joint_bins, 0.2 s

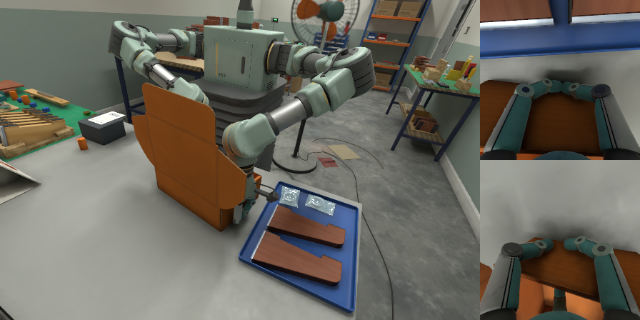R joints 97 0 -116 97 -129 85 115, 488 34 28, 30 -10 -95, -73 61 -30, 34, tips 0 -21 144, 16 7 143, -32 18 145. L joints 101 41 -127 92 -102 70 57, 526 285 9, 2 0 -100, 86 51 1, 5, tips 0 11 141, 9 0 141, -10 -8 139. Torso joints 258. Base. Camera 917 475 476, -75 -37 -55, -49 87 8

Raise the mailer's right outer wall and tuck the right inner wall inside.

128 128 127 130 126 128 131 23 128 130 127 125 127 127 132 126 127 128 128 128 128 128 128 128 0 128 128 128 128 128 128 128 128 128 128 128 128 128
